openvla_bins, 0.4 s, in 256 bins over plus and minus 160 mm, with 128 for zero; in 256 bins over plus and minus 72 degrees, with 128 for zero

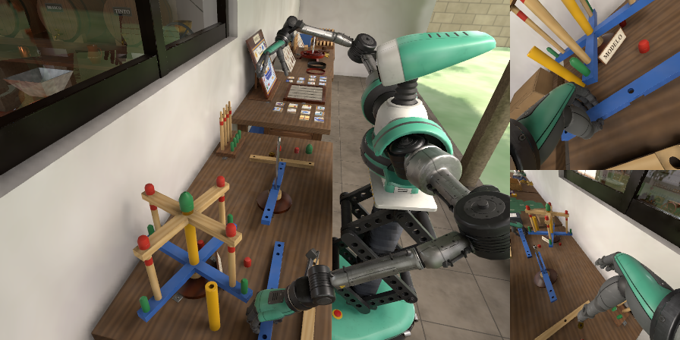R 79 -399 1232, 9 98 19, -90 16 -40, 96, tips 15 -12 123, 21 106 124, 4 106 125, -13 107 122, -28 104 102. L 35 382 764, -3 83 56, 98 13 -15, 24, tips 16 -30 123, 21 -69 125, 4 -70 125, -12 -70 122, -27 -69 109. Base. Camera 774, 2 -83 -56

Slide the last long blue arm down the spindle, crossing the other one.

128 128 128 128 128 128 255 128 128 128 128 128 128 128 128 128 128 128 128 128 128 128 128 116 119 128 128 128 26 128 128 128 128 128 128 127 128 128 128 128 128 128 128 128 128 128 128
